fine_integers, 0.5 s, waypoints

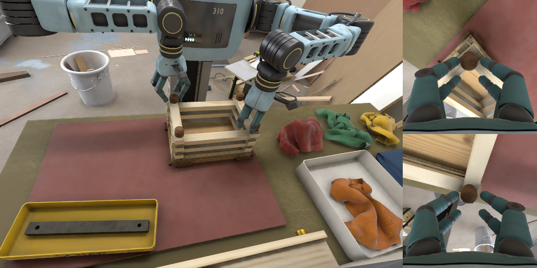R 291 -125 158, 0 0 -100, 30 -95 1, 33, tips 19 -25 131, 19 25 131, -19 24 131, -19 -24 131. L 435 97 158, 0 1 -100, 75 -66 -1, 33, tips 19 25 131, 19 -25 131, -19 -24 131, -19 24 131. Base. Camera 790 -162 551, -62 20 -76, 17 98 12
29142,-12523,15835,31000,4804,46,3325,1890,-2490,13104,1857,2455,13117,-1857,2422,13135,-1857,-2414,13079,43450,9737,15780,-28534,-12925,-81,3331,1881,2471,13069,1857,-2481,13138,-1857,-2386,13065,-1857,2419,13063,0,0,0

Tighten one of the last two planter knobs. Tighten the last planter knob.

30156,-13661,15848,26526,16804,59,3304,1894,-2469,13100,1857,2444,13123,-1857,2372,13090,-1857,-2356,13081,44947,9342,15785,-21040,-23230,-73,3362,1881,2458,13069,1857,-2489,13132,-1857,-2420,13072,-1857,2409,13072,-6,-6,-1
